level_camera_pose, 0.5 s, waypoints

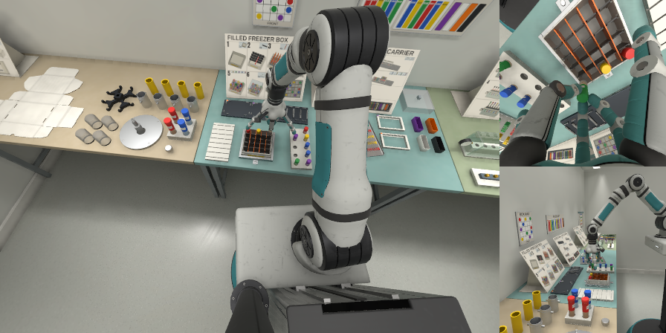R 98 740 585, 0 100 0, 12 0 99, 16, tips 0 -15 147, 102 -33 138, 10 13 146, -10 13 147, -102 -33 138. Base. Camera 855, 0 89 45, 100 0 0
R525685396500600500512500599016t500500500i500500500m500500500r500500500l500500500 B500500500

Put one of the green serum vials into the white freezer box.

R523688397500600500512500599001t500505497i500500499m498498499r503496498
